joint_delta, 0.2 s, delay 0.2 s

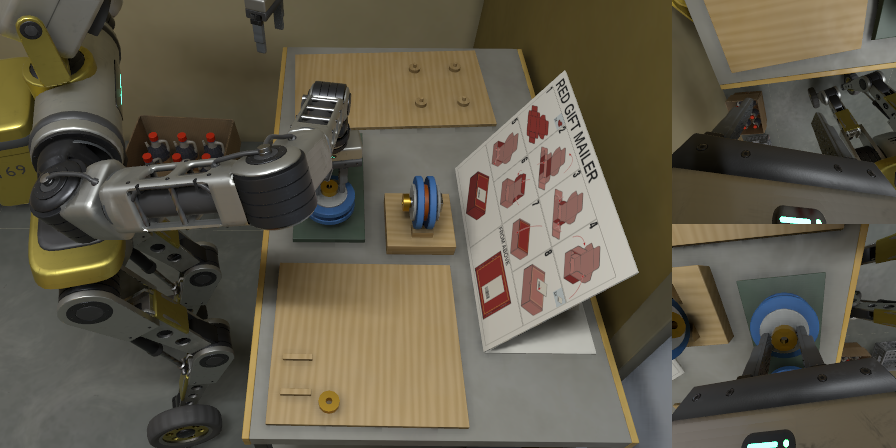R joints 111 27 -119 101 -74 68 164, 431 -99 90, 0 0 -100, -99 12 0, 36. L joints 104 70 -99 111 -84 92 5, 400 322 141, 0 0 -100, -58 -82 0, 83. Torso joints 416. Base. Camera 269 -777 909, 15 58 -80, 97 -25 0

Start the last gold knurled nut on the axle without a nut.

R506501501503500502507511 B500500500
